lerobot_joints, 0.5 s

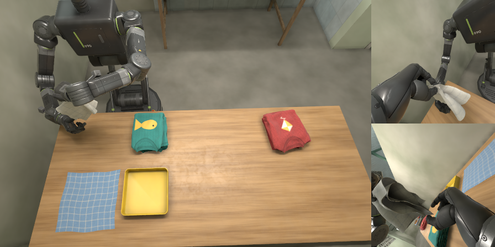R joints 26 29 -31 93 137 -32 5, 503 -45 180, -14 95 27, 99 15 0, 13, tips 15 27 124, 15 67 125, 6 43 74, -10 40 66, -21 39 60. L joints 96 11 -57 54 125 -103 -64, 477 -8 353, -15 -22 -97, 54 80 -26, 0, tips 13 -41 124, 19 -54 126, 7 -45 62, -10 -43 56, -22 -41 51. Torso joints 270. Base. Camera 969 443 1074, -42 2 -91, 7 100 -1
{"right_j1.pos": 26.1, "right_j2.pos": 29.4, "right_j3.pos": -30.9, "right_j4.pos": 93.2, "right_j5.pos": 137.1, "right_j6.pos": -31.7, "right_j7.pos": 4.6, "right_grip.pos": 13, "right_thumb_x.pos": 14.9, "right_thumb_y.pos": 27.1, "right_thumb_z.pos": 124.2, "right_index_x.pos": 15.4, "right_index_y.pos": 66.5, "right_index_z.pos": 125.5, "right_middle_x.pos": 6.2, "right_middle_y.pos": 43.5, "right_middle_z.pos": 74.0, "right_ring_x.pos": -9.9, "right_ring_y.pos": 40.1, "right_ring_z.pos": 66.0, "right_little_x.pos": -21.2, "right_little_y.pos": 39.0, "right_little_z.pos": 59.6, "left_j1.pos": 96.5, "left_j2.pos": 10.6, "left_j3.pos": -57.1, "left_j4.pos": 53.8, "left_j5.pos": 124.9, "left_j6.pos": -103.0, "left_j7.pos": -63.9, "left_grip.pos": 0, "left_thumb_x.pos": 13.0, "left_thumb_y.pos": -41.1, "left_thumb_z.pos": 123.6, "left_index_x.pos": 19.0, "left_index_y.pos": -53.8, "left_index_z.pos": 126.0, "left_middle_x.pos": 6.6, "left_middle_y.pos": -45.1, "left_middle_z.pos": 62.5, "left_ring_x.pos": -10.0, "left_ring_y.pos": -43.1, "left_ring_z.pos": 56.0, "left_little_x.pos": -21.7, "left_little_y.pos": -41.4, "left_little_z.pos": 51.0, "t1.pos": 269.8, "forward.pos": 0.0, "left.pos": 0.0, "turn_left.pos": 0.0}

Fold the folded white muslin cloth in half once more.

{"right_j1.pos": 26.7, "right_j2.pos": 29.1, "right_j3.pos": -32.3, "right_j4.pos": 94.5, "right_j5.pos": 136.0, "right_j6.pos": -29.6, "right_j7.pos": 5.8, "right_grip.pos": 14, "right_thumb_x.pos": 14.7, "right_thumb_y.pos": 26.8, "right_thumb_z.pos": 124.2, "right_index_x.pos": 15.2, "right_index_y.pos": 66.8, "right_index_z.pos": 125.5, "right_middle_x.pos": 6.1, "right_middle_y.pos": 43.4, "right_middle_z.pos": 74.0, "right_ring_x.pos": -9.9, "right_ring_y.pos": 40.1, "right_ring_z.pos": 66.0, "right_little_x.pos": -21.2, "right_little_y.pos": 39.1, "right_little_z.pos": 59.3, "left_j1.pos": 96.5, "left_j2.pos": 10.6, "left_j3.pos": -57.1, "left_j4.pos": 53.8, "left_j5.pos": 124.9, "left_j6.pos": -103.0, "left_j7.pos": -63.9, "left_grip.pos": 0, "left_thumb_x.pos": 17.0, "left_thumb_y.pos": -58.7, "left_thumb_z.pos": 116.0, "left_index_x.pos": 19.7, "left_index_y.pos": -33.5, "left_index_z.pos": 116.8, "left_middle_x.pos": 6.7, "left_middle_y.pos": -45.1, "left_middle_z.pos": 62.4, "left_ring_x.pos": -10.2, "left_ring_y.pos": -43.3, "left_ring_z.pos": 55.7, "left_little_x.pos": -21.2, "left_little_y.pos": -40.9, "left_little_z.pos": 51.5, "t1.pos": 269.8, "forward.pos": 0.0, "left.pos": 0.0, "turn_left.pos": 0.0}
